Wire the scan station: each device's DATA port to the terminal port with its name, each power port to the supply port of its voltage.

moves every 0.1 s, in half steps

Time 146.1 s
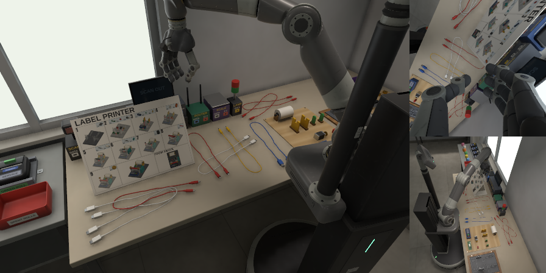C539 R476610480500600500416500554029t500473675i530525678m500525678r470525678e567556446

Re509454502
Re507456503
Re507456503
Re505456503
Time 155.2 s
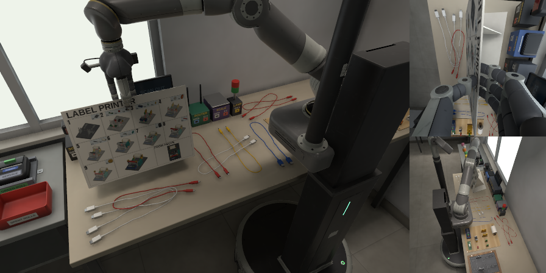C539 R430611443500600500460500592000t500488675i530508677m500508677r470509677e529545451

R535414467
R557442454
R576470445e565438495
R583488442
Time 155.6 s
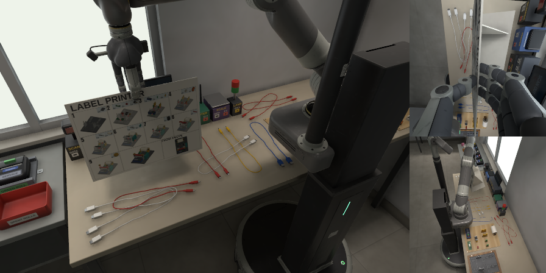C539 R444601432499600500460499592000t500488675i530508677m500508677r470509677e539534448

R585496441
R582498440
R582500440
R581510444
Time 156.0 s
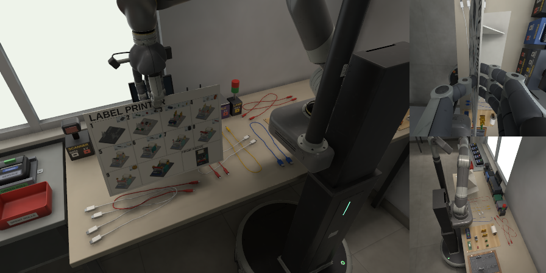C539 R462601419499600500460499592000t500488675i530508677m500508677r470509677e555523446

R574522448
R551542463
R526560481
R511570493
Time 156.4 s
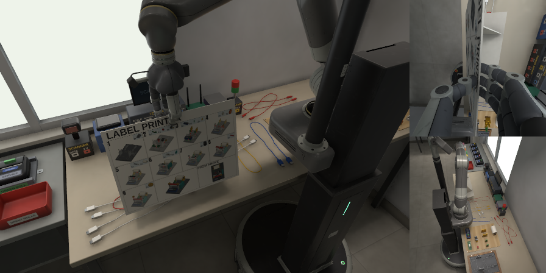C539 R472613412500600500461500592000t500488675i530508677m500509677r470509677e562519444

R503570497
R502560500
R500548500
R500536502
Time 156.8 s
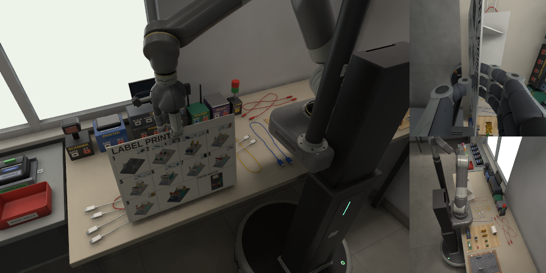C539 R472626411500600500460500592000t500488675i530508677m500509677r470509677e558521444

R499528504
R495518514
R489508525
R485506534
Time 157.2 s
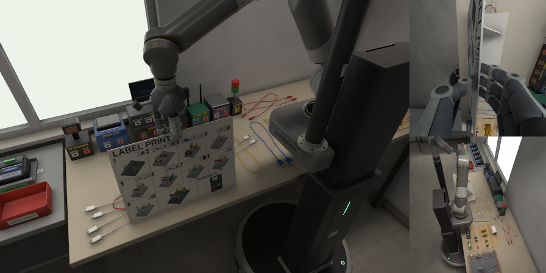C539 R470630415500600500460500592000t500488675i530509677m500509677r470509677e556522445

R484508539
R483510541
R483514543
R483518543
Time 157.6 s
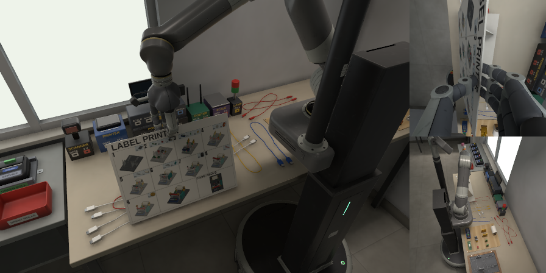C539 R466632424500600500460500592000t500488675i530510678m500509678r470509678e554524448

R482516539
R491510525
hold
R502502500
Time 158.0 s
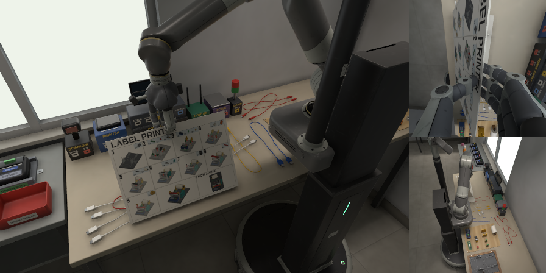C539 R464634429500600500460500592000t500489674i530511678m500510678r470509678e552525450

hold
R500498500500500500500
hold
hold
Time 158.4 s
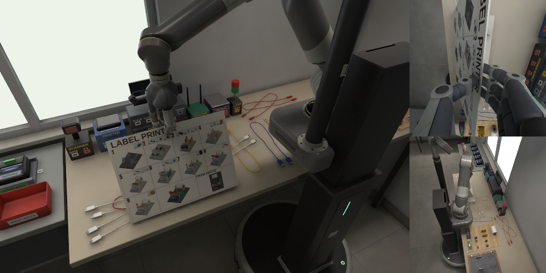C539 R464633429501600499460501592000t500489675i530511678m500510678r470509678e552525450

hold
R500498500500500500500
Rt500520490i500487495m500488495r500489495
hold
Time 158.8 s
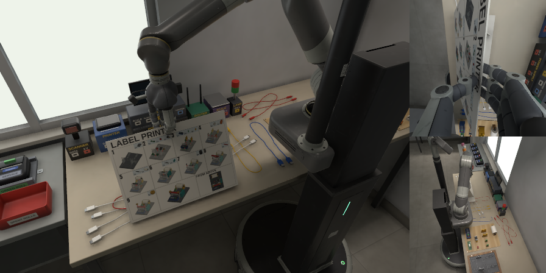C539 R464633429501600499460501592000t500489675i530510678m500510678r470509678e552525450

hold
Rt500519490i500488495
Rt500509496i500494498m500494498r500495498
Rt500499500i500501500m500501500r500501500
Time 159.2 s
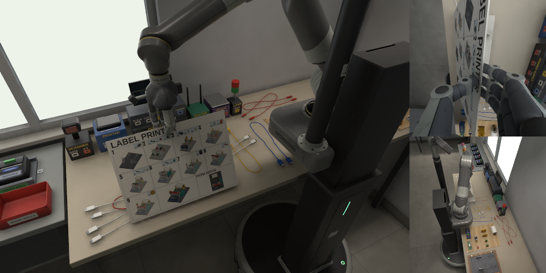C539 R464633429501600499460501592000t500488675i530511678m500510678r470509678e552525450

Rt500498500i500502500m500502500r500502500
Rt500497500i500503500m500503500r500503500
R502502500t500497500i500503500m500503500r500503500
Rt500493500i500506499m500507499r500507500
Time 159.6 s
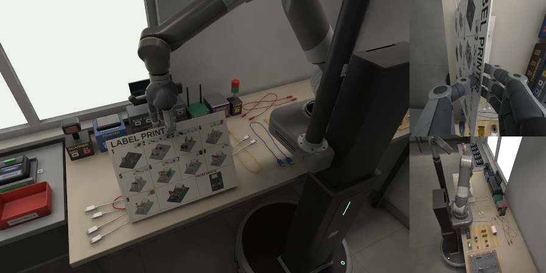C539 R464634429501600499460501592005t500485675i530515679m500514678r470513678e552525450

R500500500t500494501m500506500
Rt500496501m500504500
Rt500498501i500501500
Rt500498500i500501500m500501500r500502500
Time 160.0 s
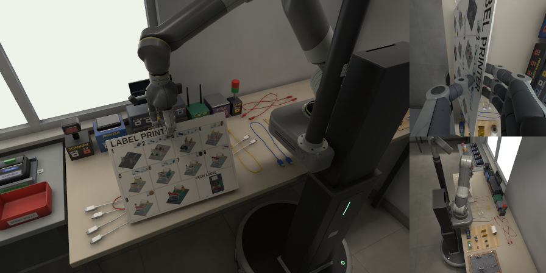C539 R464634429501600499460501592015t500480676i530519678m500518678r470518678e552525450

R502490500t500492500i500507500m500507500r500507500
R502476500502500501500r500507500
R502466500i500505500m500506500
R502462500t500501500i500499500m500499500r500499500
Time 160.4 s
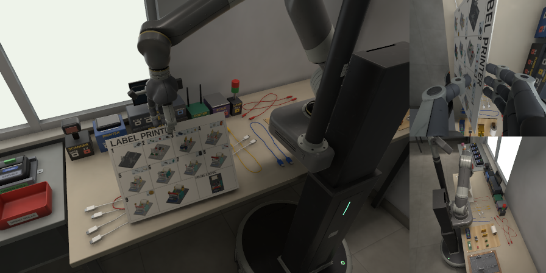C539 R465628429500600500461500592028t500473676i530525678m500525678r470525678e554524449

R508456508r500498500
R520450522t500511497i500494499m500494499r500494499
R541454544t500504499i500498499m500498499r500498499
R563466567t500510496i500494498m500494498r500494498
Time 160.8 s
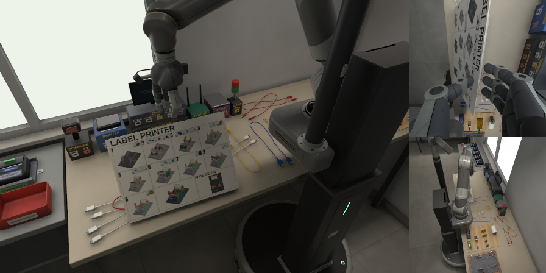C539 R471618436500600500460499592017t500480674i530521677m500520677r470520677e562519450

R576474579t500496502i500501501m500502501r500501501
R578476580r500502501
R578478578
R576478579t500497501
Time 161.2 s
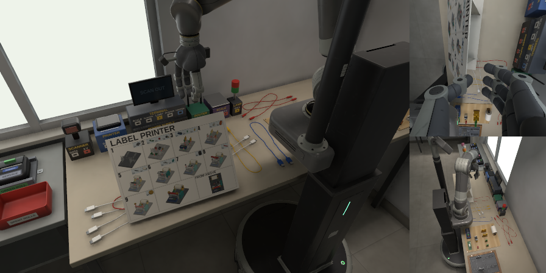C539 R488613453499600500460499592022t500477676i530522678m500522678r470521678e581513451

R576476581
R576476579
R556482557
R524494525
